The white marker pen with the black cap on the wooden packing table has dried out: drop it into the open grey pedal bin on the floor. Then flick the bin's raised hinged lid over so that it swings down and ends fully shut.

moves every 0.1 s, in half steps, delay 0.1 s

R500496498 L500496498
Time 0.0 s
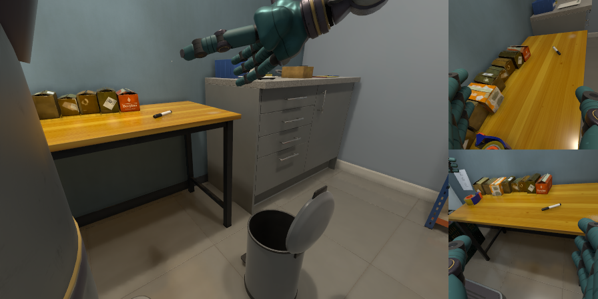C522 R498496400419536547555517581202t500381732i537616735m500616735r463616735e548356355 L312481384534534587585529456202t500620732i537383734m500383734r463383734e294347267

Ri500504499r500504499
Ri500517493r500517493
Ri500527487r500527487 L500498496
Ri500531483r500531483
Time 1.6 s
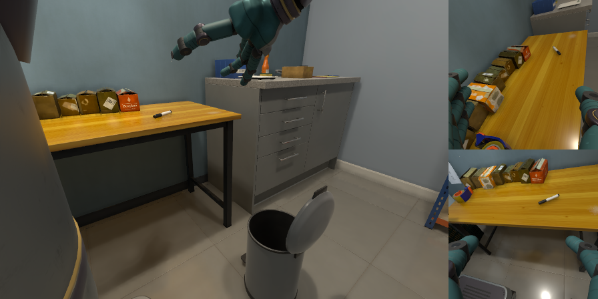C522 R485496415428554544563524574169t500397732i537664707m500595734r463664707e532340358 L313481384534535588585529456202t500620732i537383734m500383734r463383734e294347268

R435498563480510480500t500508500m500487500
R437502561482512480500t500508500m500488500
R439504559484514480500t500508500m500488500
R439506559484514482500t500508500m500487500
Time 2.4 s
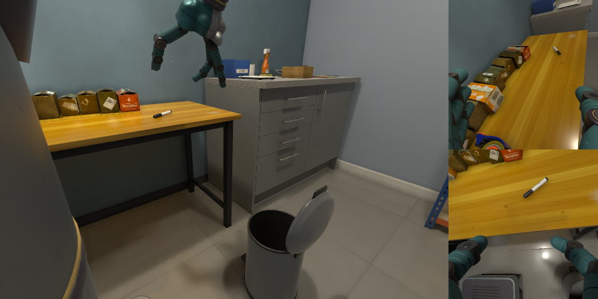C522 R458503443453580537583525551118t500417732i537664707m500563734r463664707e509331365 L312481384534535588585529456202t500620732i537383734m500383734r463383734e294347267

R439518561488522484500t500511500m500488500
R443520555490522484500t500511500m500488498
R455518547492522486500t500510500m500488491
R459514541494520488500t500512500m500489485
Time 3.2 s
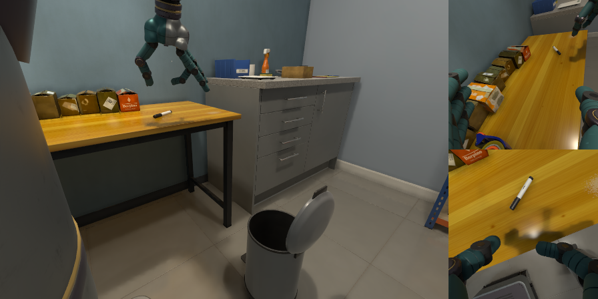C522 R439514462479592534597514520062t500444732i537664706m500534711r463664707e487338381 L313481384534535588585529456202t500620732i537383734m500383734r463383734e294347267

R463516541496520488500t500512486e431530537
R453526549496528486500t500511482e417542547
R447532553498532484500t500511483
R447534551500532482500t500508495i500499501m500495499r500499501 L498498498
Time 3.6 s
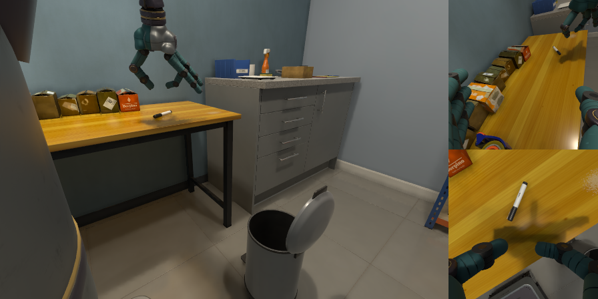C522 R430520472495595532600506500044t500460713i537664706m500533711r463664706e474347390 L312481384534535588585529456202t500620732i537383734m500383734r463383734e294347267

R451534547502532482500t500495506i500501500m500499500r500501500
R453534545504532484500t500497502m500501500 L500496496
R459530537504528486500t500501495
R470524530506522490500t500505493i500499501r500499501
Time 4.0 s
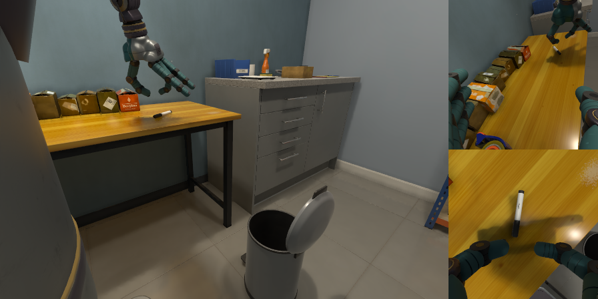C522 R421528482513595529597494475044t500461712i537665706m500532711r463665706e455360398 L312481384534535588585529456202t500620732i537383734m500383734r463383734e294347267

R480516522506516492500t500502497i500499501m500497498r500499501
R488510514506510496500i500499500m500501500
R494504508506504498500t500502499m500501500
R500500502t500502499i500502498
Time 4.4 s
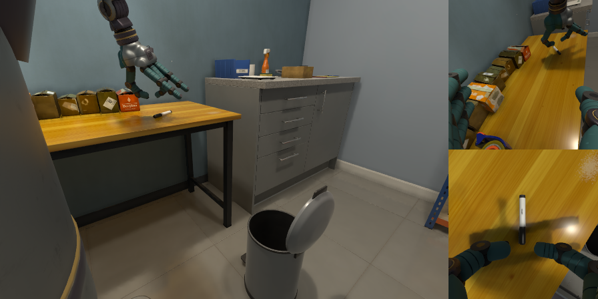C522 R418531485520593530594491466041t500463708i537659711m500532710r463664707e448366400 L312481384534535588585529456202t500620732i537383734m500383734r463383734e294347267

hold
hold
R500498498i500505495
hold
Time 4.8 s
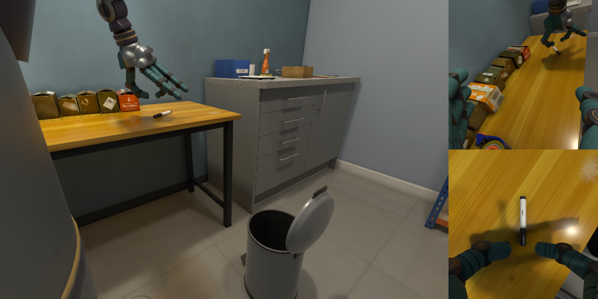C522 R418531486520593531594491467040t500464708i537661709m500533710r463664707e447366400 L312481384534534587585529456202t500620732i537383734m500383734r463383734e294347267

hold
R502494496i500506495
hold
Ri500503497
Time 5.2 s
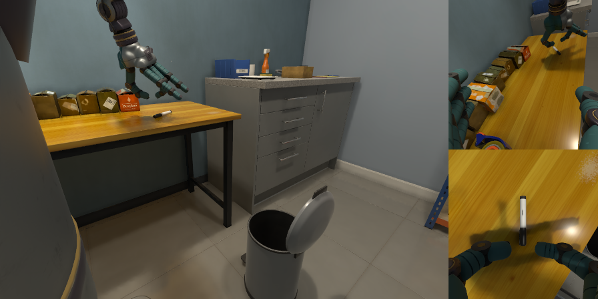C522 R418531485520593531594491467040t500464708i537664707m500533710r463664707e447365400 L312481384534534587585529456202t500620732i537383734m500383734r463383734e294347267

hold
hold
R508514508t500504500m500497500
R516532520500502500500t500505500m500496500
R522550528m500496500
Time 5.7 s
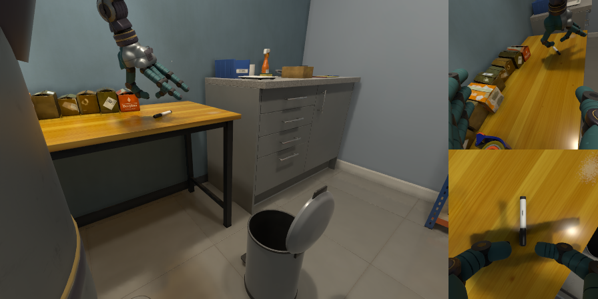C522 R419533487520593531594491466037t500466708i537664706m500531710r463664707e447369402 L312481384534534587585529456202t500620732i537383734m500383734r463383734e294347267

R524554530t500500499i500499501m500498500
R522554528t500499500i500500499
R518550526i500499501m500498500
R510542520t500503499i500493506m500494498r500496504
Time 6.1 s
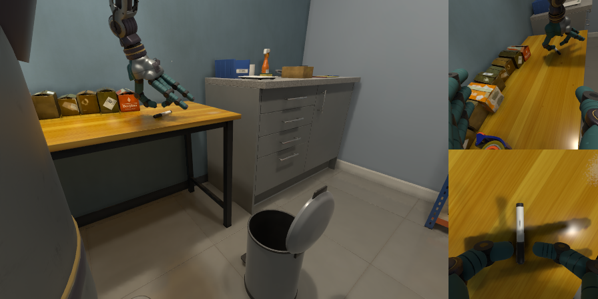C522 R423546494521593529593490465033t500468707i537663707m500529710r463664707e448382407 L312481384534535587585529456202t500620732i537383734m500383734r463383734e294347267

R508534514t500504500i500501500m500497500r500500499
R504522510t500505500m500496501
R504514506t500504501m500497502r500503497e490526506
Rt500503501m500496501e492514502
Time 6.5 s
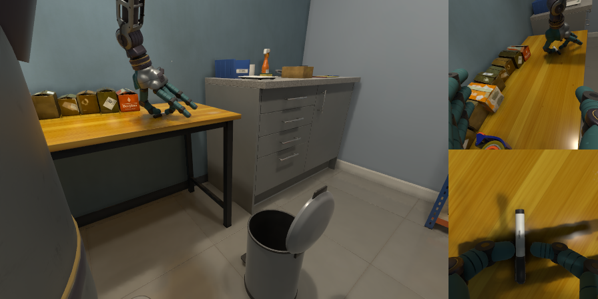C522 R425553497520593530593491466024t500472707i537664707m500524710r463663707e448388408 L312481384534535587585529456202t500620732i537383734m500383734r463383734e294347267

R500500498500500500500t500503501m500495500
R502500498t500503501m500495500
Rt500504500m500495500
Rt500504500m500495500
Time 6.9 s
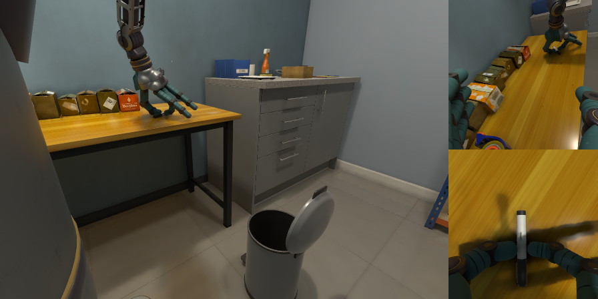C522 R425554497520593530593491466014t500476708i537664707m500518711r463664706e448388408 L312481384534534587585529456202t500620732i537383734m500383734r463383734e294347267

Rt500504500m500495500
Rt500500499i500499501m500497498r500499502
Rt500502498i500495505m500494495r500492507
Rt500504497i500490509m500490494r500490508
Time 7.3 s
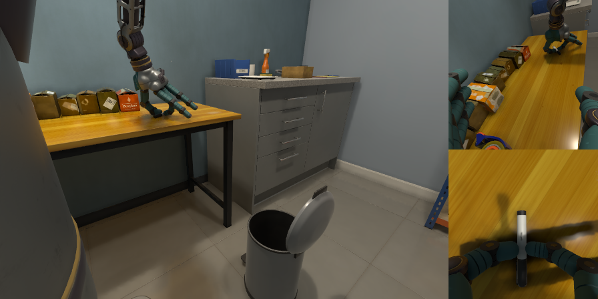C522 R425554497520593530593491466010t500477707i537664707m500516711r463664707e448388408 L312481384534534587585529456202t500620732i537383734m500383734r463383734e294347267

Ri500487511m500491495r500486511
R502488496t500506498i500488509m500491496r500491506
R498478498i500491506m500491496r500492506
R498464498i500495504r500495503
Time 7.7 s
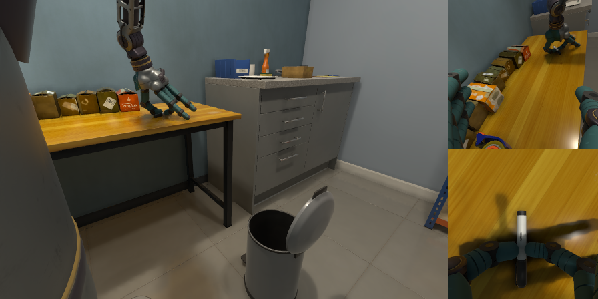C522 R425552497521593529593490466009t500478707i537646722m500515710r463645722e448387408 L312481384534534587585529456202t500620732i537383734m500383734r463383734e294347267

R502452496t500506497m500490495
R510432494t500506498i500502498m500491496r500502498
R514424488t500506497m500490495e518446484
R518430486t500506498i500496502m500491496r500507496
